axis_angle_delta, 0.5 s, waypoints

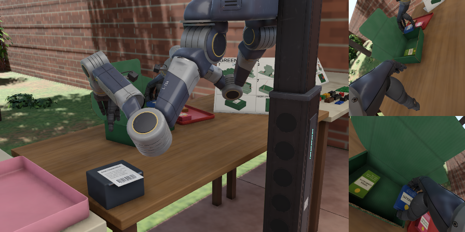R 490 -87 901, -1 0 -100, 100 -4 -1, 71, tips 16 5 124, 21 91 126, 4 91 125, -13 91 121, -27 85 110. L 402 260 923, -1 0 -100, -57 82 0, 96, tips 16 12 123, 21 -105 124, 4 -106 125, -12 -106 122, -28 -104 102. Base. Camera -385 1028 1255, 55 -79 -28, -82 -57 -3

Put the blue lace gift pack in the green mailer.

right position: 0.1 3.8 0.0; rotation: -0.06 0.08 1.00 1.3; gripper: 5.6; thumb: -0.1 1.0 0.0; index: 0.0 -0.5 0.0; middle: 0.0 -0.3 0.0; ring: 0.0 -0.2 0.0; little: -0.1 0.3 -0.1
left position: 0.0 0.0 0.0; thumb: 0.0 0.0 0.0; index: 0.0 0.0 0.0; middle: 0.0 0.0 0.0; ring: 0.0 0.0 0.0; little: 0.0 0.0 0.0
base: 0.0 0.0 0.0
